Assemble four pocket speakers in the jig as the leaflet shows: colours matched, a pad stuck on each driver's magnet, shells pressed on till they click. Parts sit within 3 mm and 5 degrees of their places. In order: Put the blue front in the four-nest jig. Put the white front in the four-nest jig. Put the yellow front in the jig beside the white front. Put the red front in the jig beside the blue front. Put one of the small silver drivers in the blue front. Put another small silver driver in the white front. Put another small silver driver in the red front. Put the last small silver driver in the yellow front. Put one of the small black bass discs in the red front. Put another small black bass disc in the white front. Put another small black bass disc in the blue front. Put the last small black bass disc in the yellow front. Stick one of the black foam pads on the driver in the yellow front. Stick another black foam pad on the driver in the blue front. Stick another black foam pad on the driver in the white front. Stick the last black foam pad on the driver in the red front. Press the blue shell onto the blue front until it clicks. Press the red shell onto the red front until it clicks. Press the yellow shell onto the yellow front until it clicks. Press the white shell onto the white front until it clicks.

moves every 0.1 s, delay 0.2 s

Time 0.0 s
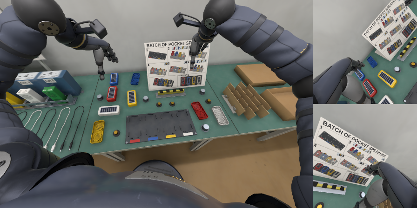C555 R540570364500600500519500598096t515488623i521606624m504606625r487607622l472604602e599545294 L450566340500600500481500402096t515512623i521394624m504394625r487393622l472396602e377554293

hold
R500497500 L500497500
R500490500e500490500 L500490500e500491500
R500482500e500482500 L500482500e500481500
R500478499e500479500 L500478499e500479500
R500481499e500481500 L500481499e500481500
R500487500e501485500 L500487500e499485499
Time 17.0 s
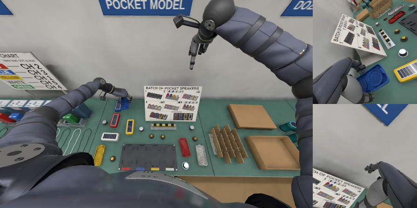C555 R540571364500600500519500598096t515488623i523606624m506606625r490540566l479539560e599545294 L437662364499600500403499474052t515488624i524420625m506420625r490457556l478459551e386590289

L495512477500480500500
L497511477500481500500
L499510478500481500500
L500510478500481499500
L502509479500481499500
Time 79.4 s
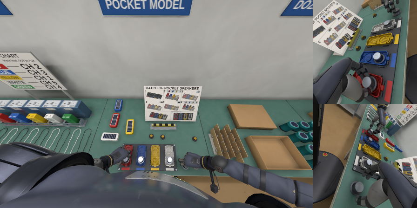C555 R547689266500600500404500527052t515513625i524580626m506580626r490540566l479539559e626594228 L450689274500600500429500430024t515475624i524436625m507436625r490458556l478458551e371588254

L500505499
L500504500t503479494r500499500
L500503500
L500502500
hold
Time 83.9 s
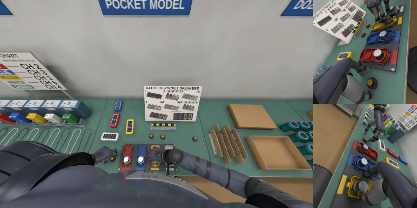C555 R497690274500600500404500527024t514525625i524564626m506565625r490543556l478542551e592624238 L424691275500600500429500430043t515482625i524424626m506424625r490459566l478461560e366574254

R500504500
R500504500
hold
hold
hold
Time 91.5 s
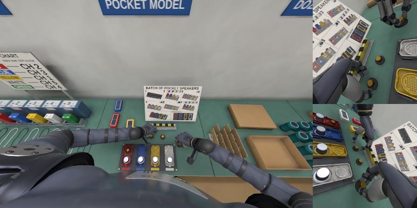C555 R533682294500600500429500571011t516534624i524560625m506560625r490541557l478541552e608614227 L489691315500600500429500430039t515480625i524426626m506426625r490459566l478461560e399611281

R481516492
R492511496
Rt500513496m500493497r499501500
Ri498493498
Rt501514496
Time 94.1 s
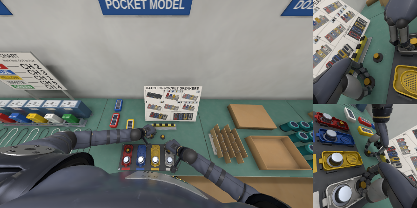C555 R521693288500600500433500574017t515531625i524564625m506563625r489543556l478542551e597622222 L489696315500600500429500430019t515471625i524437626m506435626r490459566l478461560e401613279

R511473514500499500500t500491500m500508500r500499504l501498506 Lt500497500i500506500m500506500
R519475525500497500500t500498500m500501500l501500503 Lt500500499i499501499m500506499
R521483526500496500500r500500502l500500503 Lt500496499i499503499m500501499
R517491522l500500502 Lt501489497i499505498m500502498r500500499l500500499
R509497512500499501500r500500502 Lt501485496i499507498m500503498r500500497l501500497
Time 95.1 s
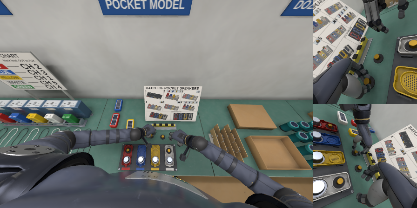C555 R530681299500600500430500571040t515519625i524574625m506574625r490541564l478540559e607615232 L489693315500600500429500430011t515467624i524441626m506441625r490459562l479460556e401612280

Rr500499501 L481477468e474485486
L475489459t502486496i498508498m499506498r500499497l500500498e473486479
Re502498504 L473500456t502485495i498509497l500499498e475488473
L475506459t502484495i498510497m499506497r500499498e480490473
L482513470t502487496i498509497m500505498l500499499e489495480
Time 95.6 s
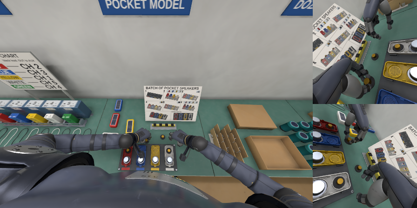C555 R530680299500600500430500571040t515519625i524574625m506574625r490540566l478539560e607615232 L478682298500600500429500430010t515467625i524441626m506442625r490459558l479460552e386604271

L490516483t501489497i498507497m500504498r499499499l500499499
L496511493
L499504498r500499499
Lr500499499
R500500500
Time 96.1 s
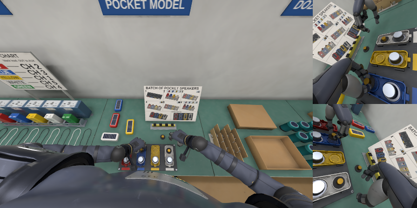C555 R530681299500600500430500571040t515519625i524574625m506574625r490540566l478539560e607615232 L473688289500600500429500430011t515467625i524441626m506442625r490458557l478458551e383603264

L500501500
L500505500
L500510500
L500511500
L500508500
L500506500
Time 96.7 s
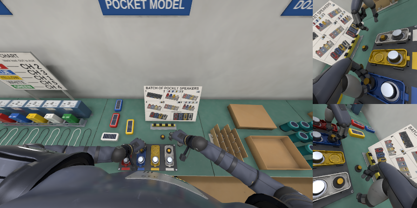C555 R530681299500600500430500571040t515519625i524574625m506574625r490540566l478539560e607615232 L473691288500600500429500430011t515467625i524441626m506442625r490457556l478458551e384605264

L500505500
L500504500
L500503500
L500502500
hold
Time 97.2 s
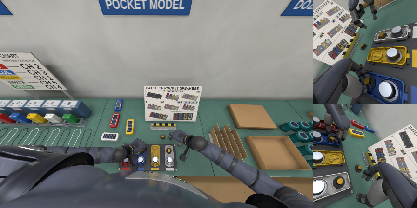C555 R530681299500600500430500571040t515519625i524574625m506574625r490540566l478539560e607615232 L473694289500600500429500430011t515467625i524441626m506442625r490457556l478458551e385606263

hold
R492501506 L500500500500499500500t500494498i500504499m500502499
R483503513 L500500500500498500500t500501500i500501500m500501500
R473504520 L500500500500498500500t500502500i500498500m500499500
R468505524 L499500500500498500500t500502500i499497500m500497500
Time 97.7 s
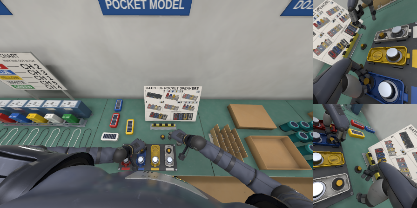C555 R528681301499600500430499571040t515519625i524574625m506574625r490540566l478539560e606616233 L473694289500600500430500429011t515468625i524441626m506442625r490457556l478458551e385606263

R467510524500499499500 L500500500500497500500t500503500i500496500m500495500
R471516521 L500498500t500508500i500491500m500491500r500501502l500501501
R481519514 L500490500t501515500i500487500m500483501r500503503l501503503
R491519507 L499482503500499501500i500488500m500483500r500502506l501502505
R497512502 L495477512500495500500t500505500i500495500m500492500r500501504l500501503
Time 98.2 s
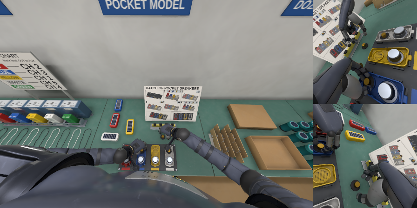C555 R512687312500600500429500571040t515519625i524574625m506574625r490540566l478539560e591623244 L473693288500600500432500426024t514473625i524434626m506435625r490458557l478459552e386607261

L490477522500491500500m500501500l500500502
L484483532500488500500t500498500r500500502l500500502
L481490538500486500500e495489511
L481494539500486500500r500500502
L483496536500487500500r500500502l501500502
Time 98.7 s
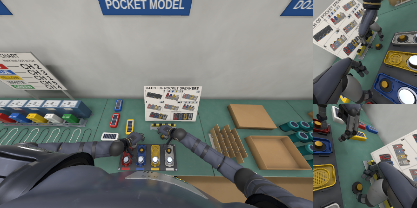C555 R511691314500600500429500571040t515519625i524574625m506574625r490540566l478539560e587625246 L467682302500600500446500416040t515481624i524426626m506426625r490460563l478461557e381600266

L487497528500490500500r500500502
L491498519500493500500r500500502
L495499510501496500500l500500501
hold
L500500500
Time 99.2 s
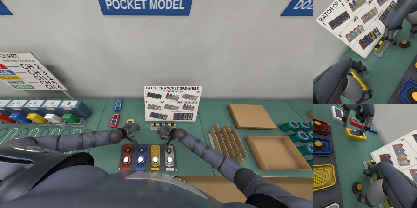C555 R511691313500600500429500571040t515519625i524574625m506574625r490540566l478539560e587625246 L460681315500600500461500408039t515481624i524426626m506426625r490460565l479461559e381598268

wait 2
Lt500503501i499496501m500504498
Lt500513502i497485502m499517487
Lt500523501i494475500m499529467
Lt500526498i493475497m500524459
Lt500519497i494484496m501512465
hold
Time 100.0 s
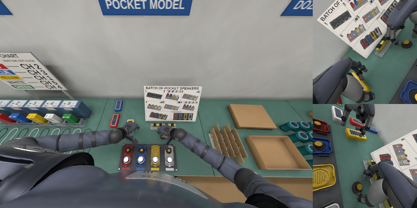C555 R511691313500600500429500571040t515519625i524574625m506574625r490540566l478539560e587625246 L460681315500600500461500408051t515493627i521410628m505445610r490460566l479461559e381599268

Lm501500492
hold
hold
hold
hold
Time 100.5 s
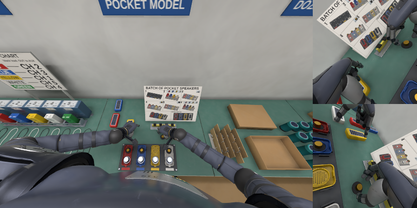C555 R511691313500600500429500571040t515519625i524574625m506574625r490540566l478539560e587625246 L460681315500600500461500408071t515512623i515395624m507456574r490460566l479461559e381599268

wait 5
R501501500t500502500i500499500
R501506500500501500500t500506500i500495500m500496500
R501512499
R500512499t500505500i500495500m500496500
R500509500500500501500t500505500i500495500m500496500
R500505500t500505500i500495500m500496500
R500502500t500505500i500495500m500496500
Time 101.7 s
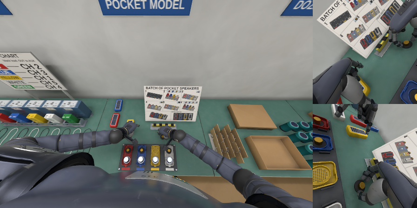C555 R511696313500600500430500571027t515526625i524568625m506569625r490540566l478539560e586625245 L460681315500600500461500408071t515512623i515395624m507456574r490460566l479461559e381599268

Rt500505500i500495500m500496500
Rt500505500i500495500m500496500
Rt499505500i500495500m500496501
Rt500500499i500499500m500496501
Rt500500499m500495500
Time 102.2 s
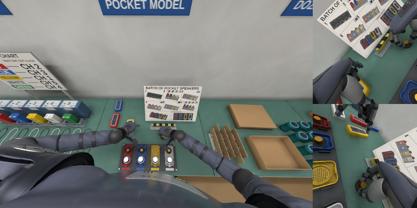C555 R511696313500600500430500571015t515532625i524561626m506563625r490540566l478539560e585625245 L460681315500600500461500408071t515512623i515395624m507456574r490460566l479461559e381599268

Rm500494499
Rt500507499i499496499m500498499
R500498500t501513497i499493498m500497498r500501498l501501498
R500491500t501518495i499492498m500496497r500500497
R499481499t501514496i499493498l501501497
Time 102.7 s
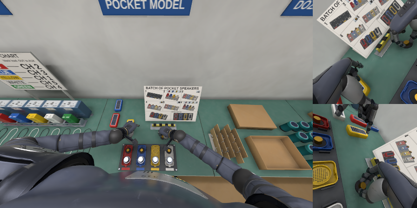C555 R511696313500600500430500571012t515533625i524560626m506560626r490540565l478539559e585625245 L460681315500600500461500408071t515512623i515395624m507456574r490460566l479461559e381599268

R495472492t501511497i499494498r500500497
R490468482r500500497l501500498
R484476470l500500498
R478487461t502513496i498493498m499494498r500500497l500500498
R476498458t502514495l500500498
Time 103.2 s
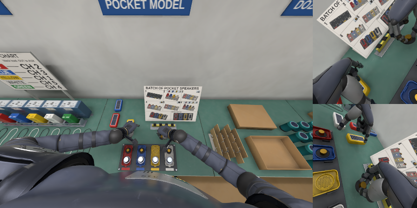C555 R507683306499600500430500572011t515534625i525560626m507560625r490540561l479540556e587626240 L460681315500600500461500408071t515512623i515395624m507456574r490460566l479461559e381599268

R477506461t502511497i498494498m499495498r500501497l500501498
R484513472l500501498
R491516484t501510497r500501498l500501498
R496511494r500501498l500501498
R499504498
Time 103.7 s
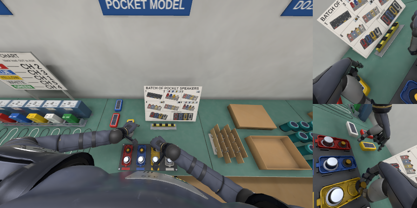C555 R498686290500600500430500572012t515534625i524560626m506560625r490541558l478541553e582629230 L460681315500600500461501408071t515512623i515395624m507456574r490460566l479461559e381599268

hold
Rr500502499
hold
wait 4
R500505499500500499500
R501510498
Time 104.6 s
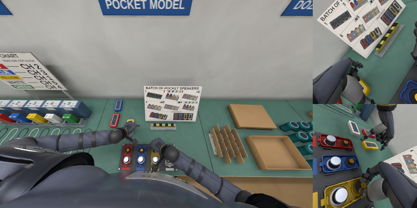C555 R497688288500600500430500571012t515534624i524560626m506560625r490543555l478542551e581630228 L460681315500600500461500408071t515512623i515395624m507456574r490460566l479461559e381599268

R501510498
R500508500
R500507500
R500505500
R500504500
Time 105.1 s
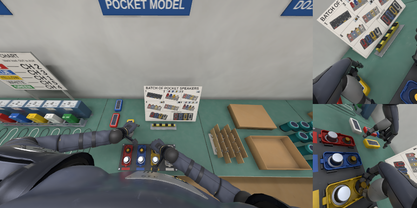C555 R497693288500600500430500571012t515534624i524560626m506560625r490543555l478542551e580630228 L460681315500600500461500408071t515512623i515395624m507456574r490460566l479461559e381599268

R500503500
R500502500
Ri499493498m500496499
hold
hold
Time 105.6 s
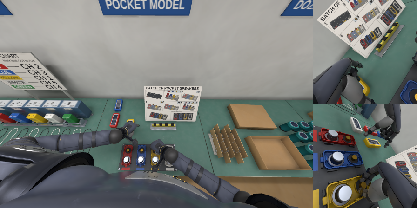C555 R497694288500600500430500571011t515534624i524560626m506560625r490543555l478542551e580630228 L460681315500600500461500408071t515512623i515395624m507456574r490460566l479461559e381599268

hold
hold
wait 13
R500500500t501508498i499495498m500497499 Lt500490501i500504501
R500499500500502500500t500503499i500498499m500499499 Lt500484501i500511502
Rt500499500i500501500m500501500 Lt500484497i500512501
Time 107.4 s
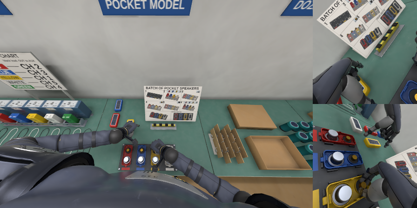C555 R497694288500600500430500571012t515534624i524560626m506560626r490543555l478542551e580630228 L460681315500600500461500408069t515510623i515396624m507456574r490460566l479461559e381599268

R500500500500502500500t500498500i500502500m500502500 L501500500t500486490i500513495
R500499500500503500500t500497500i500503500m500503500 L505500502500498500500t501487484i500511491
R500497500t500495500i500504500m500505500 L511500504500497500500t501490486i501513483
R501488501500501500500t501486500i500512500m500513500r500498504l501498502e504499502 L514500506500497500500t500493492i501511487
R505479502500501500500l501497503e508498504 L515501507500496501500i501508492
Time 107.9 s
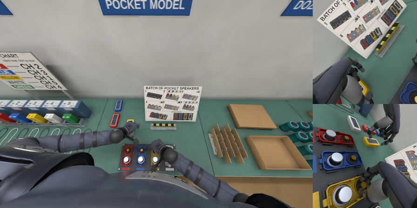C555 R497693288500600500433500574016t514531624i524563626m506563625r490543555l478542551e579630226 L462681315500600500463500407035t516487612i515416619m507456574r490460566l479461559e382599268

R518477510500503500500t501493500m500507500r500498507l501498506 L519501508500495500500t500497499i500503498
R532479518500504500500t500498500r500500504 L523501510500495500500t500499499
R541487523500505500500r500500502l500500503 L524501511500494500500t500497499i500503499m500500499r500500499l500500499
R545494525500506500500r500500502l500500502 L525501511500494500500t501500500i500501500m499500500r500500501l501500500
R547497526500506500500 L525501511500494500500t501497500i501504499m500500499r500500499l500500499e526516509
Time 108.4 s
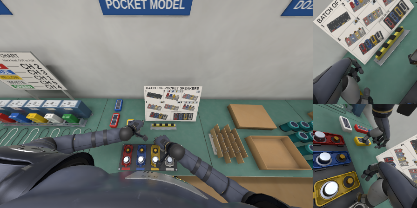C555 R509683295501600500438500578040t515519624i524574626m506574626r490541562l479539557e589627228 L473681321500600500472500404024t516480606i516426607m507456574r490460566l479461559e392610271

R547498526500506500500r500500502l500500502 L526501511500494500500t501500500i500499500m500500501r500500501l500500501e527515510
R546499526500507500500r500500502 L526502511500494500500
R546499526500507500500 L525501511500494500500
R546498525500506500500r500499501 L525501511500494500500
R546498525500506500500r500499501 L525501511500494500500
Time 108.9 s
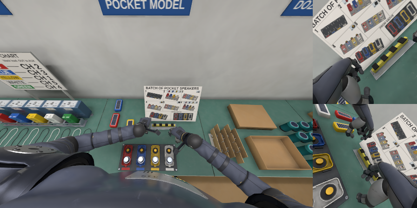C555 R532682308500600500447500585040t515519625i524574626m506574626r490541565l478539559e599621231 L485682326500600500482500402023t517479606i517427607m506457574r490460566l478461560e404617275

R547499526500506500500 L525503510500494500500
R546499526500506500500 L524504510501494501500
R545498525500506500500 L523504510501494501500
R542498523500506500500 L522505509500495500500
R534498519500505500500 L517507507500496499500e521503506
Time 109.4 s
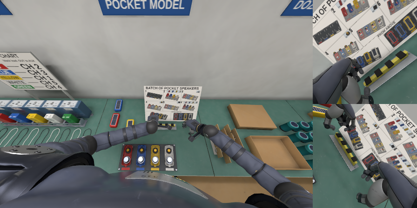C555 R557681322500600500456500590040t515519625i524574626m506574626r490540566l478539559e609613235 L499684332499600500493500400023t517480606i517426607m506456574r490460566l478461560e420623278

R524499513500503500500 L511509505500497500500
R513499507 L507510503500498500500
L505509502
L502505501
hold
